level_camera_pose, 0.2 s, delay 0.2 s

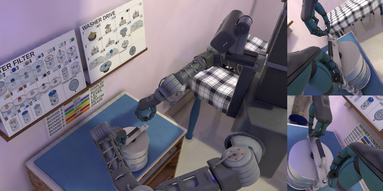R 87 1150 1066, 0 100 0, -100 0 -9, 19, tips 15 29 124, 24 63 125, 6 65 125, -10 42 56. L -34 1191 919, 0 100 0, -46 0 -89, 20, tips 15 -30 124, 24 -65 126, 6 -64 125, -10 -43 56. Base. Camera 1390, 5 68 73, 100 -7 0
R522788517500600500400500491019t500500500i500500500m500500500r500500500 L492798480500600500454500411020t500500500i500500500m500500500r500500500 B500500500

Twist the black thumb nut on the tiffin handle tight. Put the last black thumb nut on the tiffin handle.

R522791517500600500400500491004t501512497i499494499m500494498r500499500 L492798480500600500454500411005t500487496i499506499m500506497
